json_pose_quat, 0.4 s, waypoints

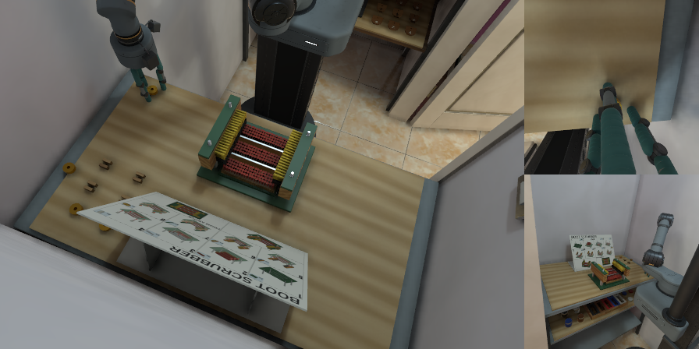R 399 -292 26, -1 1 -100, 64 -77 -1, 51. Base. Camera 887 208 838, -40 -11 -91, -37 93 5
{"arm": {"position": [0.399, -0.292, 0.026], "rotation": [0.005, -0.941, -0.339, 0.004], "gripper": 0.051}, "base": [0.000, 0.000, 0.000]}

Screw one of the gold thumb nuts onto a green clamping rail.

{"arm": {"position": [0.400, -0.292, 0.026], "gripper": 0.017}}
